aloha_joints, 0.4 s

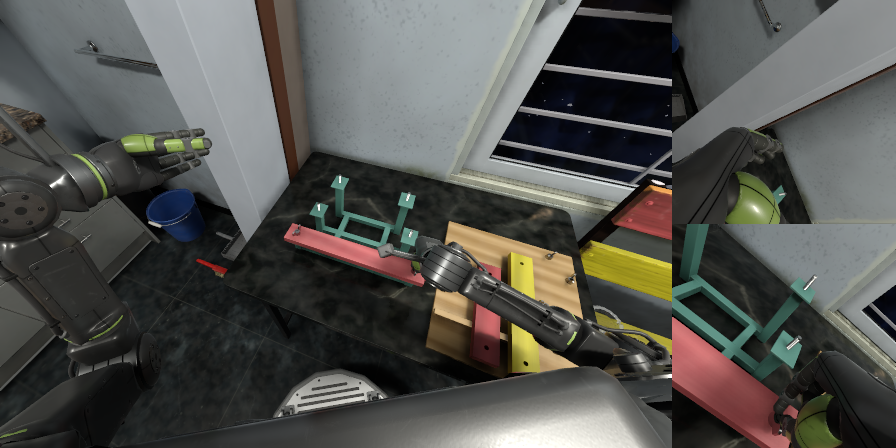R joints 8 48 -36 132 6 -93 76, 372 -253 94, 2 0 -100, 90 -45 1, 0, tips 4 42 121, 18 52 123, 7 45 63, -10 43 56, -22 42 51. L joints 30 18 9 133 50 -91 101, 476 155 432, 36 -93 -11, -84 -37 40, 96, tips 15 12 123, 21 -106 124, 4 -106 125, -13 -107 122, -28 -104 102. Torso joints 454. Base. Head -8 52. Camera 96 -11 666, 61 -9 -79, -14 -99 0
[0.516, 0.307, 0.154, 2.316, 0.878, -1.595, 1.762, 1.00, 0.015, 0.012, 0.123, 0.021, -0.106, 0.124, 0.004, -0.106, 0.125, -0.013, -0.107, 0.122, -0.028, -0.104, 0.102, 0.134, 0.837, -0.636, 2.303, 0.107, -1.619, 1.323, 0.00, 0.004, 0.042, 0.121, 0.018, 0.052, 0.123, 0.007, 0.045, 0.063, -0.010, 0.043, 0.056, -0.022, 0.042, 0.051, 0.454, 0.000, 0.000, 0.000, -0.141, 0.908]

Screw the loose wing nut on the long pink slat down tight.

[0.515, 0.307, 0.155, 2.320, 0.879, -1.597, 1.763, 1.00, 0.015, 0.012, 0.123, 0.021, -0.106, 0.124, 0.004, -0.106, 0.125, -0.013, -0.107, 0.122, -0.028, -0.104, 0.102, 0.166, 0.747, -0.661, 2.273, 0.036, -1.786, 1.436, 0.00, 0.015, 0.041, 0.123, 0.016, 0.054, 0.124, 0.007, 0.045, 0.063, -0.010, 0.042, 0.056, -0.022, 0.041, 0.051, 0.454, 0.000, 0.000, 0.000, -0.141, 0.907]
